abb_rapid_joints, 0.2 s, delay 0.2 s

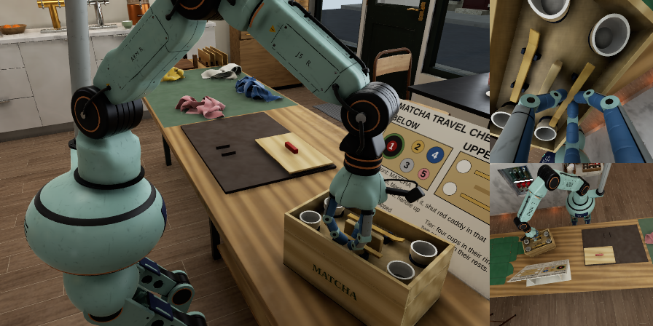R joints 53 36 83 7 55 107, 328 -457 133, -2 -1 -100, -96 -28 2, 11, tips 0 -16 146, 9 8 144, -9 8 144. Torso joints 255. Base. Camera -55 -878 583, 34 82 -47, 92 -39 -2
MoveAbsJ [52.7,36.3,83.4,7.0,55.4,107.2], vmax, fine, tool0;
g_MoveTo 10.6;
Set_thumb [0.0,-16.0,146.4];
Set_index [9.5,7.9,144.4];
Set_middle [-8.6,7.8,144.3];
Set_torso [255.0];
Set_base [0.0,0.0,0.0];

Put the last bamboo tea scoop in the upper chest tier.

MoveAbsJ [52.3,36.0,85.9,6.3,51.5,107.1], vmax, fine, tool0;
g_MoveTo 0.0;
Set_thumb [0.0,-8.9,143.4];
Set_index [7.6,4.7,142.9];
Set_middle [-6.3,3.8,142.4];
